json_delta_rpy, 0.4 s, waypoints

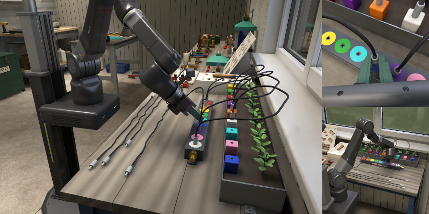R 614 -205 923, 60 37 -71, 52 -85 0, 11. Base. Camera 678 -957 1278, -24 89 -39, 97 25 -1

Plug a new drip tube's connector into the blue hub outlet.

{"arm": {"position": {"x": -1.1, "y": 0.4, "z": -16.2}, "grip": 0.00}, "base": {"forward": 0.1, "left": 0.0, "turn_left": 0.0}}
